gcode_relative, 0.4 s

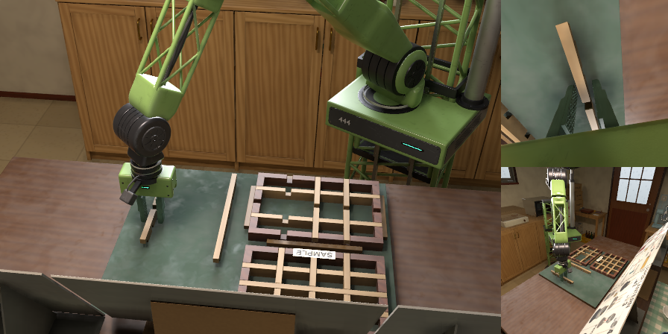R 817 -183 19, 0 0 -100, 51 -86 0, 27. Camera 1513 613 954, -64 -48 -60, -61 80 0

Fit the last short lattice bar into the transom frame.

G91 G1 X0.0 Y0.0 Z0.0 A0.0 B0.0 C0.0 S0.1
